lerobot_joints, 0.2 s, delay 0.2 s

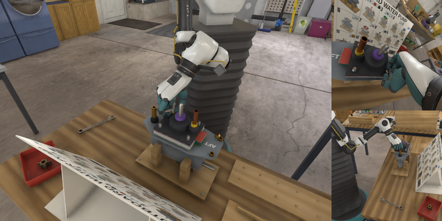R joints 13 2 99 -33 -97 61, 444 -336 191, 0 0 -100, 35 -94 0, 6, tips 17 31 106, 18 61 107, 7 43 73, -9 40 65, -21 39 59. Torso joints 450. Base. Camera 891 -458 562, -77 18 -61, 21 98 1
{"j1.pos": 13.2, "j2.pos": 1.6, "j3.pos": 99.3, "j4.pos": -33.2, "j5.pos": -96.6, "j6.pos": 61.0, "grip.pos": 7, "thumb_x.pos": 17.0, "thumb_y.pos": 30.7, "thumb_z.pos": 105.5, "index_x.pos": 18.3, "index_y.pos": 61.0, "index_z.pos": 107.4, "middle_x.pos": 6.5, "middle_y.pos": 43.2, "middle_z.pos": 73.0, "ring_x.pos": -9.4, "ring_y.pos": 39.9, "ring_z.pos": 65.1, "little_x.pos": -21.3, "little_y.pos": 39.3, "little_z.pos": 58.9, "t1.pos": 449.6, "forward.pos": 0.0, "left.pos": 0.0, "turn_left.pos": 0.0}

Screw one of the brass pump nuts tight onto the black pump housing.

{"j1.pos": 6.4, "j2.pos": 8.9, "j3.pos": 109.5, "j4.pos": -14.9, "j5.pos": -87.1, "j6.pos": 38.9, "grip.pos": 1, "thumb_x.pos": 17.0, "thumb_y.pos": 34.7, "thumb_z.pos": 106.5, "index_x.pos": 18.3, "index_y.pos": 55.6, "index_z.pos": 107.8, "middle_x.pos": 6.5, "middle_y.pos": 43.2, "middle_z.pos": 74.0, "ring_x.pos": -10.4, "ring_y.pos": 39.9, "ring_z.pos": 66.1, "little_x.pos": -21.0, "little_y.pos": 39.3, "little_z.pos": 59.3, "t1.pos": 449.6, "forward.pos": 0.0, "left.pos": 0.0, "turn_left.pos": 0.0}
